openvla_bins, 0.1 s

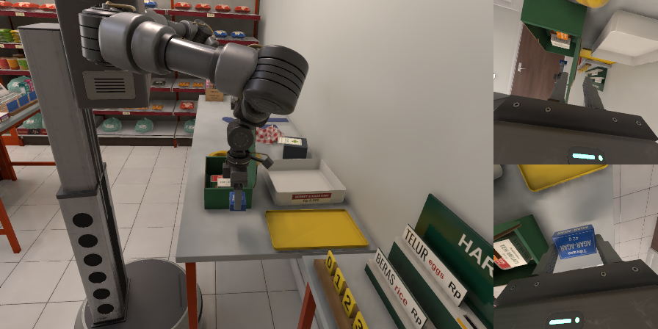R -30 102 900, -5 88 47, 7 47 -88, 69. L -9 -193 1263, 6 84 -54, 99 0 11, 30. Base. Camera 635, 5 -88 -47

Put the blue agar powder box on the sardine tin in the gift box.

114 115 137 128 128 127 152 128 128 128 128 128 128 69 128 128 128
